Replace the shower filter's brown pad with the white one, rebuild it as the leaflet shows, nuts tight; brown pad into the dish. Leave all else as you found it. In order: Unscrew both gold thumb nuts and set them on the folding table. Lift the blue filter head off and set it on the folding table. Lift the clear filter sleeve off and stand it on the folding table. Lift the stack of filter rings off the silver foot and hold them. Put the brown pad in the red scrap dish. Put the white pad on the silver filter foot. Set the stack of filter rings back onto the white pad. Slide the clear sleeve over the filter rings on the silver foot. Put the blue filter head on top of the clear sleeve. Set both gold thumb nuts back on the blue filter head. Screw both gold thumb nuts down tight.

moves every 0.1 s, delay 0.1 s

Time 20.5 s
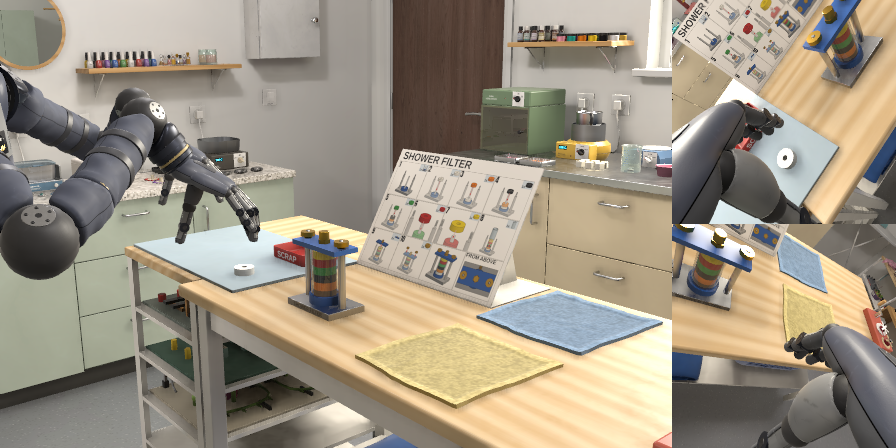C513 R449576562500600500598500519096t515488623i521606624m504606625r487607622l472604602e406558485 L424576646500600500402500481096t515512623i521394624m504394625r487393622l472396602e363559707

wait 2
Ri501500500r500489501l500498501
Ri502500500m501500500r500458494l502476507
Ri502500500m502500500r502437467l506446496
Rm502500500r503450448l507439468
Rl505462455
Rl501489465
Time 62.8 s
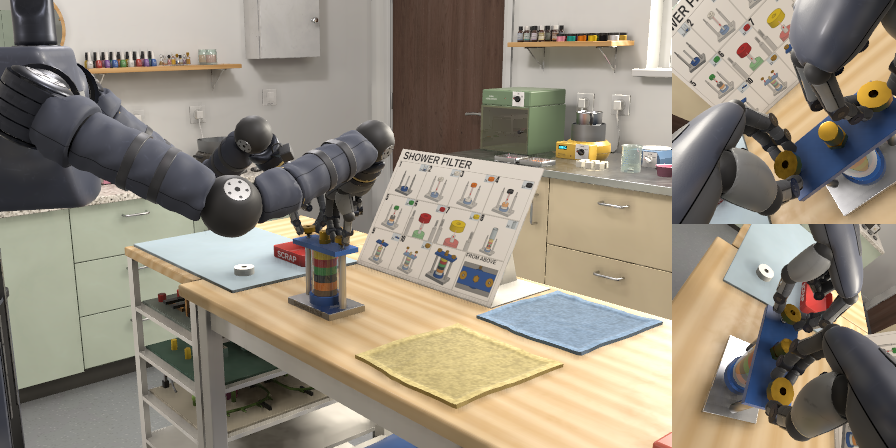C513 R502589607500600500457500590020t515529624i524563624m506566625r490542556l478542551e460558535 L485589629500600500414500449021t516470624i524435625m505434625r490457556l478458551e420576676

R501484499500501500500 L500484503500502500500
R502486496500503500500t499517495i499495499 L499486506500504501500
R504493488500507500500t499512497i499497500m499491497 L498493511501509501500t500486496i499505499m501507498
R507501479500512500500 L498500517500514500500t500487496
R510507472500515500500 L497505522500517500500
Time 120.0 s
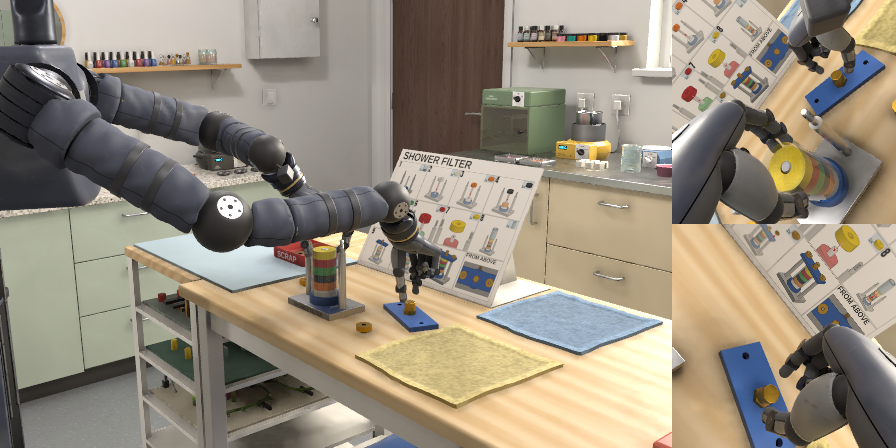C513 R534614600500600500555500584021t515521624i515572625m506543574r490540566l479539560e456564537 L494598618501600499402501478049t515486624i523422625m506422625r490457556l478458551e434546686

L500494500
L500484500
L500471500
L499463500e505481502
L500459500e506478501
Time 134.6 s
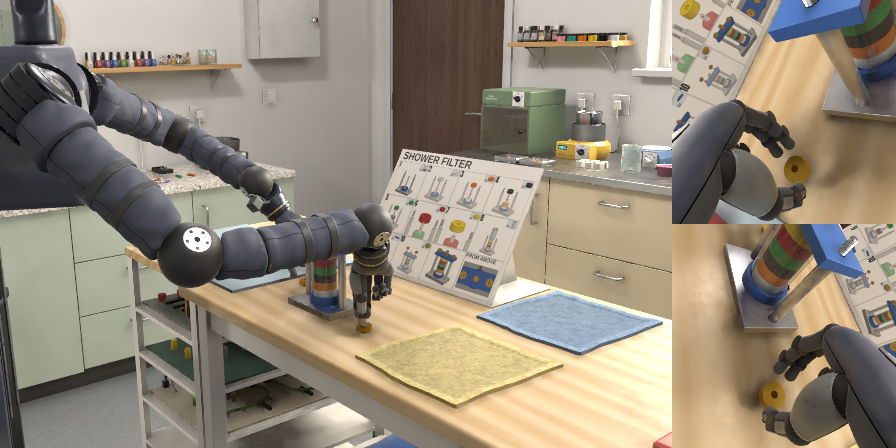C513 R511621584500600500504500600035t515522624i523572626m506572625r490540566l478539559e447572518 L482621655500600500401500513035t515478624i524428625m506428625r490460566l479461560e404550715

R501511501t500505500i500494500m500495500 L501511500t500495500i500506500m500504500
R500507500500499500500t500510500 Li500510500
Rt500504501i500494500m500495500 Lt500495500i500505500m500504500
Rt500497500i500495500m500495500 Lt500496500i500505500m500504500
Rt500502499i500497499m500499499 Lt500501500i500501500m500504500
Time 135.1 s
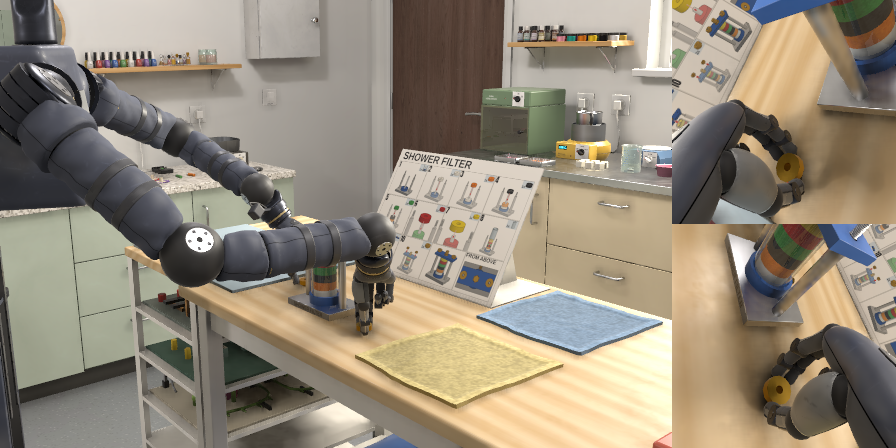C513 R512624584500600500504500600025t515526625i524567626m506567625r490540566l478539559e447573520 L482624655500600500401500513025t515474625i524435626m506433625r490460566l479461560e404552714

Rt501516496i499493498m500495498r500500499l501500499 Lt500501500m500504500
Rt503529491i498490496m499490496r500500497l501500497 Lt501490498i499505499m500502499r500500499l500500499
Rt504531488i498485495m499487495 Lt502477493i498510497m500506497r500500497l500500497
R499497500t503524492i498486496m499489496r500500497l501500497 L499498500t502476492i498510496m500507496l501500497
R499489500t502519494i498488496m500491496r500500497l500500498 L500490500t502477493i498512496m500510496r500500497
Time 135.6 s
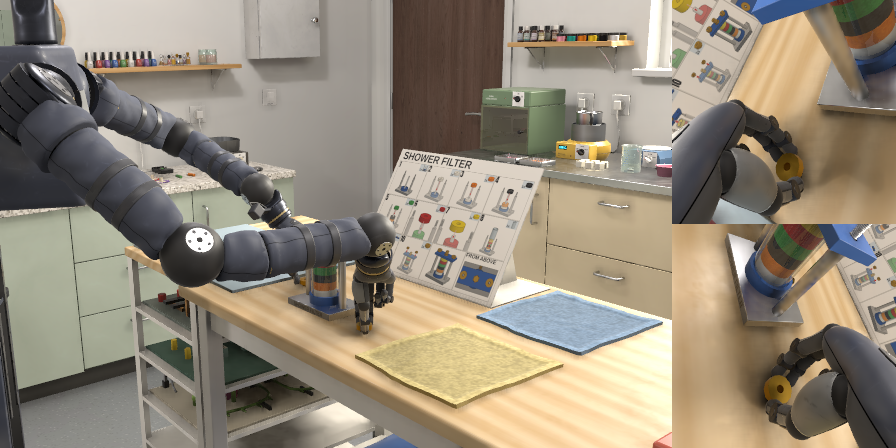C513 R512624584500600500504500600020t515530624i524566626m506565625r491540563l479539557e447573520 L482624655500600500401500513021t515471624i524436626m506434625r490460564l478461558e404552714

R500480500l500500498 L500480500i498513496m500511496r500500497l501499498
R501470500r499500497l500500498e506490491 L500470500l501499498
R500464500m500492497l500501498 L500464500t502477492r500500497l500500498e502482507
R499461500r500501497l500501498 L500461500i498513496m499511496l500500498e502480507
R500461500500500500500 L500462500t502476491r500499497l500500498e501481506
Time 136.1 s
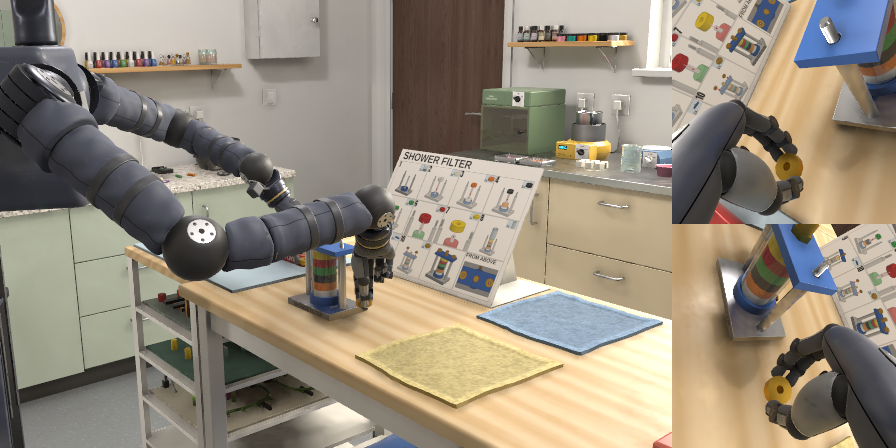C513 R512610584500600500504500600021t515529624i524566625m506565624r490540559l479540553e449569517 L482611655500600500401500513020t515471624i524437625m507435625r490460560l479460554e404547717

R500462500 L500462499t502475491i498514495m499512495l500499498
R500462500r500501499l500501499 L500462500r500499498l500499498
R499462501500499500500 L500462499500499501500t502474491r500499498
R498463504500497500500 L500463496500497501500t502474490m500513495r500499499l500499499
R496466511500494500500r499501499l500501499 L501466489500493500500t502473490i498514495r500499499l500499499
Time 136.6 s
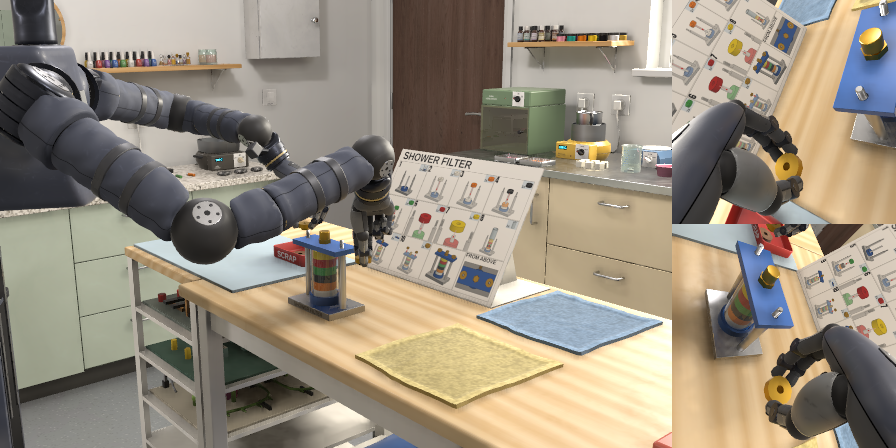C513 R511590584500600500503500600021t515529624i524566625m506565624r490541557l478541552e453562515 L482590655500600500401500511020t515471624i524437625m506435625r490459557l478459552e405538719

R493472519500489500500 L502472483500488500500i498515495r499498499
R490482526500485501500 L503482478500484500500t503471488m499514494e527494483
R488492531500482501500 L504491475500481500500
R487497533500481500500 L504497474500481500500t504471489
R487499531500481500500 L503499474500481500500t503472489
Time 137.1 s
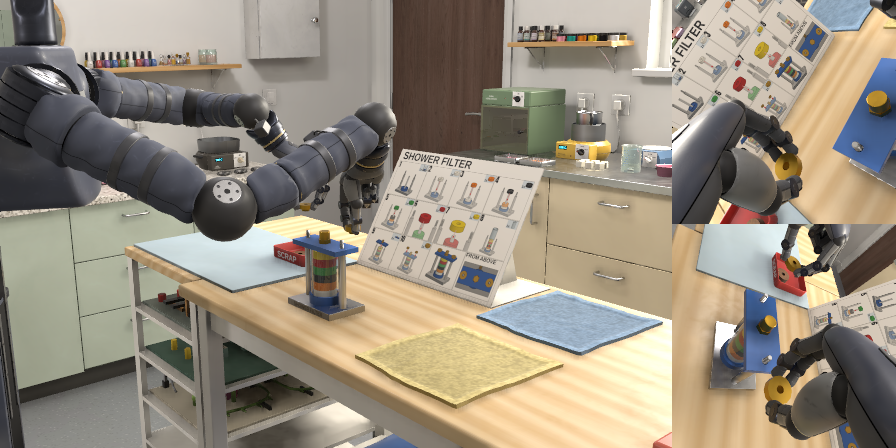C513 R507580597500600500478500598021t515529624i524566625m506565624r490542556l478542551e459556524 L484580644500600500401500485019t515470624i524437625m505434625r489457556l478458551e416535712

R488502527500484500500 L502500474500481500500
R491505521500488500500 L502500474500481500500t503474490i497514495m501513494
R495512511500493500500 L503502476501483500500t503475491m501513495
R498514504 L502506480501486500500
R499509500 L501512488500492500500t502476491i498513495
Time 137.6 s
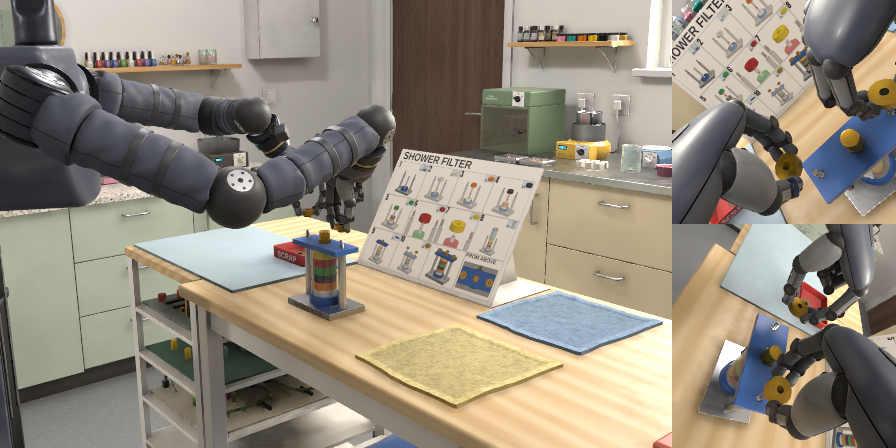C513 R502583607500600500457500590021t515529624i524566625m506565624r490542556l478542551e461555536 L485581631500600500411500453020t515471624i524437625m507435625r489457556l478458551e431538696

R499503500 L500514496500497500500m499512495
L499509500
Lt503474491m499513495
Lt504472489i497514495m499514494
hold
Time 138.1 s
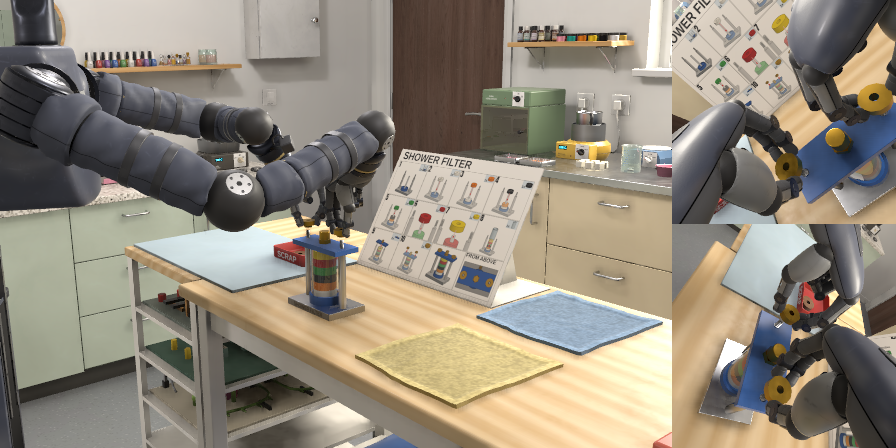C513 R502585608500600500457500590021t515529624i524566625m506565624r490542556l478542551e461556536 L485585629500600500414500449020t515471624i524437625m506435625r489457556l478458551e433542691

hold
R500500500500499500500 L500500499t503471489i497515495m500514494
R500501499 L499501498
R500503499 L499503498
R500505499 L500505499
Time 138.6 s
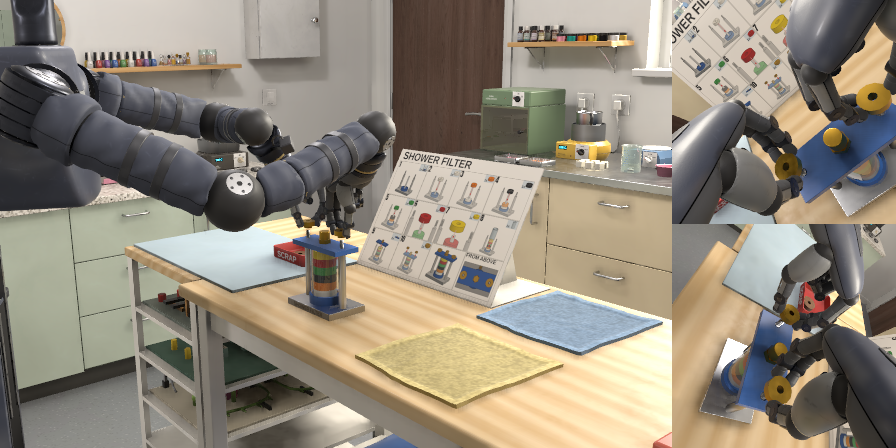C513 R502585607500600500456500590021t515529624i524566625m506565624r490542556l478542551e461556536 L485585629500600500414500449020t515470624i523437625m505435625r489457556l478458551e433542691

R500506500 L500506499
R500505501 L500505500t503473489e500499500
R500503501 L500503500
hold
hold
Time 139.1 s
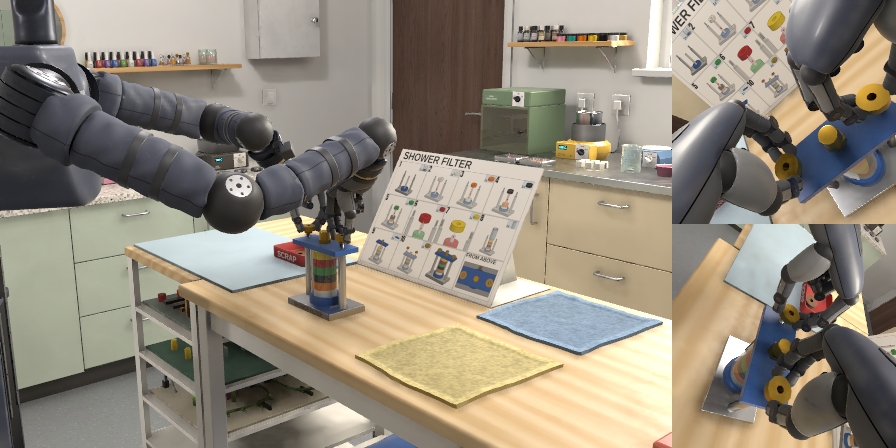C513 R502588607500600500456500590021t515529624i524566625m506565624r490542556l478542551e460557536 L485588628500600500414500449019t515470624i523437625m505435625r489457556l478458551e433542691

hold
R499503500 L499503501t502472489
R499506500500504500500 L499506502500504500500
R499505500500525500500 L500505502500524500500
R500502500500547500500 L500501502500546500500e478487537
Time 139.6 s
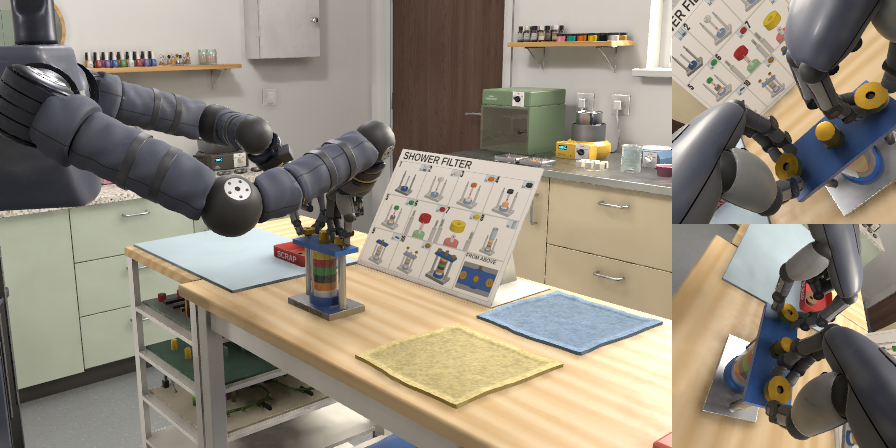C513 R502589607500600500462500592021t514529624i524566625m506564624r490542556l478542551e460558535 L485589628500600500411500455019t515471624i523437625m505435625r489457556l478458551e432543691

R499501500500557500500t504523492i498487496m500491496r500501500 L500501502500557500500
R500501500500557500500t506527489i498484495m500489495 L500501502500557500500e475482535
R500501501500551500500t506528489m500488495 L500501502499551500500
R500501501500544499500 L500501502499544500500e489483515
R500501501500541499500t505526491i497485496m500489496 L501501502499541500500t501474490i498514495m500512495
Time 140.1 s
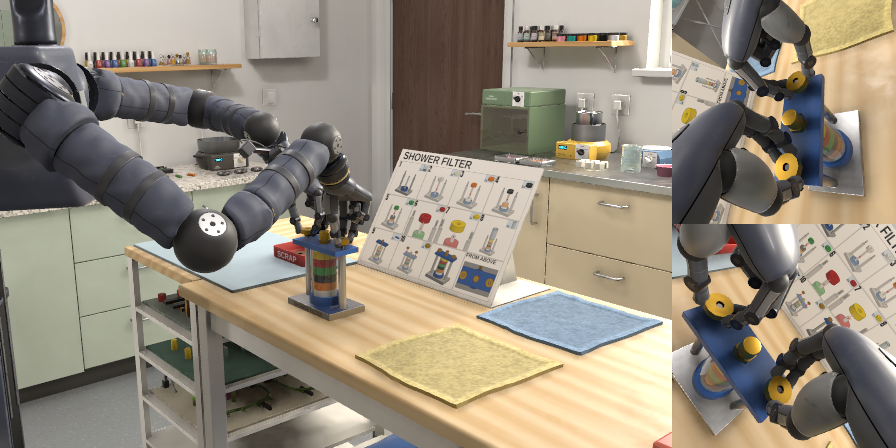C513 R502589607500600500553500585020t514530624i525565625m506564624r490543556l478542551e451568523 L485589628500600501411499546019t516471624i523437625m505436624r489457556l478458551e421535708

R500501501500540500500t502512496i498493498m500495498 L501501502499540500500t500488497i499506498m500505498
R500501501500539500500t500499500i500501500m500501500 L501501502499539500500t500501500i500499500m500499500
R501501501500538500500t500498500i500502500m500502500 L502501501500538500500t500502500i500499500m500498500
Rt501498500i500503500m500503500 Lt499503500i500498500m500497500
R500501501499493500500t501498500i500503500m500503500 L501500500499492500500t499503500i500497500m500496500
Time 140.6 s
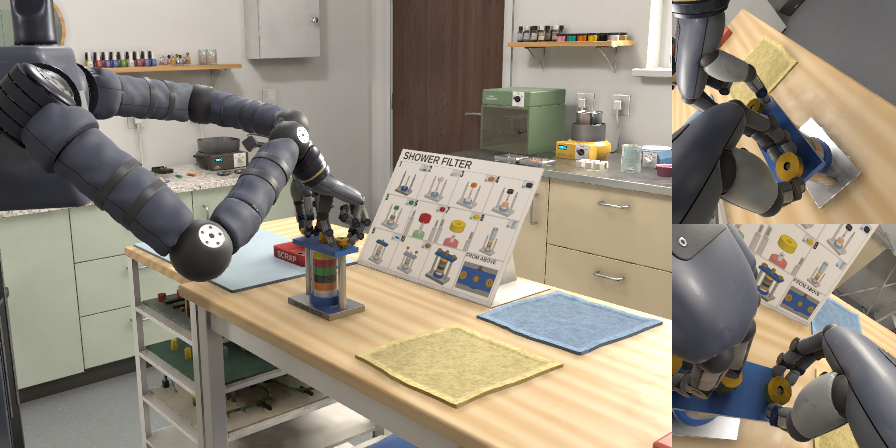C513 R502589607500600501595500532025t513526624i524567625m506566624r490543556l478542551e448574531 L485589629500600501460499592024t517474624i523435626m505434624r489457556l478458551e422532708

R500500500499471500500m500501500 L500500500500470500500t499502500m500499500
R500499499500462500500 L499500499500463500500i499498500e492508506
R500499498500459500500 L499499498500460500500e492530500
R501500499500457500500t501499500r500499502l500499501 L500500500500457500500t500501500i500499500r500501502l500501501e494545491
R501500500501453500500m500501501r500497503l500499502 L501500501500453499500m501499501r500502504l501502503e500548480
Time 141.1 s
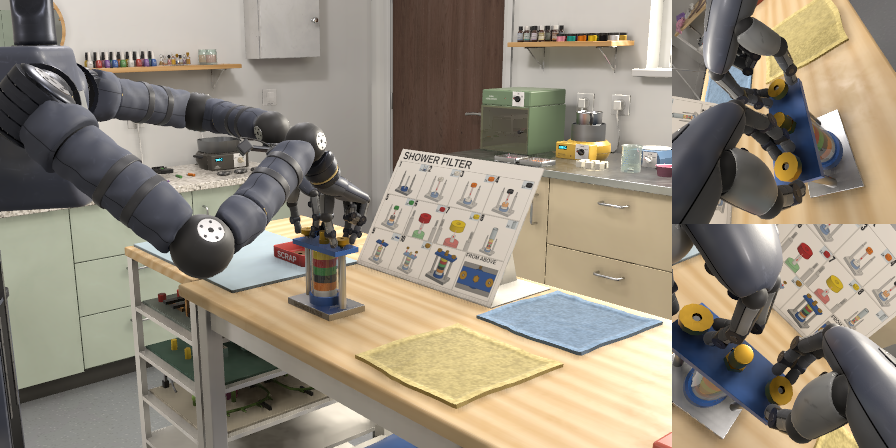C513 R502590607500600499563501578028t514525624i524569625m506568624r490543556l478542551e450571525 L485589629499600500418499557029t516476624i523431626m505432624r489457556l478458551e419537709

R500500500501449501500m500502501r500498506l501498505 L501501500500448500500t499500500r500501503l501503504
R500500499501445501500t501501500i499499500m500501501r500499508l501498508 L501500500500444500500t499498500i501501500m501500501r500502509l501502508
R501499500501441500500t501510498i499495499m500496499r500500505l501498505 L501499499501442500500t500493499i500505499m501503499r500501506l501501505
R501499500501457500500t500504500i499496500m500496500r500500504l500499504 L500500499501458500500t500499500i500503500m500502500r500501505l500500504
R500499501500502500500t501509498i499495499m500495498r500500501l501500500 L500500499501501500500t501495499i500503499m500503499
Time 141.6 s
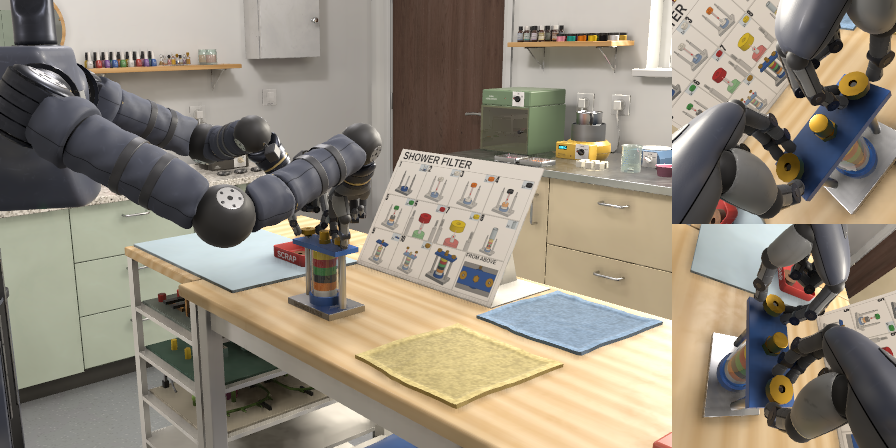C513 R502590607500600500472500596025t515527624i524567625m506567625r490540565l479539559e458560529 L485589629500600499406500465026t514475624i524434625m506433625r490460565l479461559e425554695

R499500501499541500500t502519494i499490497m500492497r500500497l500501498 L499501501501539501500t502484496i499507498m500507498r500500499l500499499
R498500500500556500500t503528489i498486495m500488494r500500497l501500497e477531479 L498500502501556501500t502472491i498512496m500512495r500500497l501499497e478482539
R498499501501557500500t504526490m500489495r500500497l501500497 L499499502501558500500t501470489i498512496m499513494e481476535
R499499502501553500500t505527490i498485495m499487495r500500497l501501498e482524499 L500499502500554499500i498514496m499515494r500500497l501499498e487476526
R499499502500548500500t506526490l500500498 L501499503499549500500t500473490r500500497l501500498
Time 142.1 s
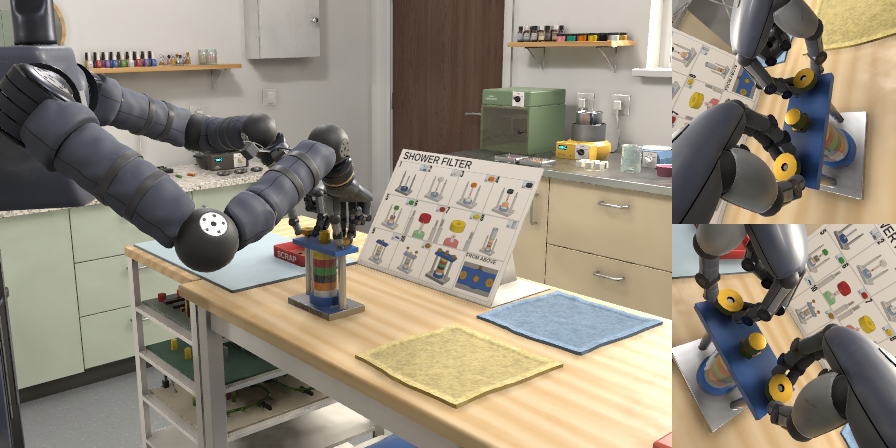C513 R502590607500600500545500590020t513530623i523566625m506564624r490540562l479539556e452568524 L485590628499600501407499537020t518471624i523436624m506435624r490460563l479460557e420549704

R499499502500546500500t503515496i499492498m500493498r500500499l500500499 L501499503499546500500t499486496i499507498m500508497r500500499l500500499e499484508
R500499502500545499500t500501500i500499500m501500500r500500502l500499501 L502499503499544500500t500499500i500500499m500501500r500500501l500500501
R500499502500544499500t499499500i500502500m501502500r500500502 L502499502499544500500t500501500i500498500m500498500r500500502
R500499502499522500500t500498500i500503500m500503500 L502499501499522500500t499502500i500498500m500497500l500500501
R500500501499487500500 L501500501499488500500
